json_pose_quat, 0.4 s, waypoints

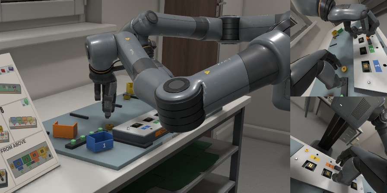R 473 39 91, 0 0 -100, -98 21 0, 34, tips 17 22 123, 26 72 124, 6 72 124, -13 40 66. L 569 180 83, 0 0 -100, -49 87 0, 37, tips 17 -20 124, 26 -72 125, 6 -73 125, -13 -40 67. Base. Camera -139 1297 476, 45 -85 -26, -88 -48 4
{"right": {"position": [0.473, 0.039, 0.091], "rotation": [0.001, -0.629, 0.777, 0.002], "gripper": 0.034, "thumb": [0.017, 0.022, 0.123], "index": [0.026, 0.072, 0.124], "middle": [0.006, 0.072, 0.124], "ring": [-0.013, 0.040, 0.066]}, "left": {"position": [0.569, 0.180, 0.083], "rotation": [0.001, 0.256, -0.967, 0.002], "gripper": 0.037, "thumb": [0.017, -0.020, 0.124], "index": [0.026, -0.072, 0.125], "middle": [0.006, -0.073, 0.125], "ring": [-0.013, -0.040, 0.067]}, "base": [0.000, 0.000, 0.000]}

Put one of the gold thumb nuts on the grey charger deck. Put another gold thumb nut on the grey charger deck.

{"right": {"position": [0.526, -0.007, 0.091], "rotation": [0.000, -0.391, 0.921, 0.004], "gripper": 0.035, "thumb": [0.017, 0.021, 0.123], "middle": [0.006, 0.073, 0.124], "ring": [-0.013, 0.040, 0.067]}, "left": {"position": [0.582, 0.153, 0.053], "rotation": [0.000, 0.187, -0.982, -0.002], "gripper": 0.036, "thumb": [0.017, -0.021, 0.124], "index": [0.026, -0.074, 0.125]}}
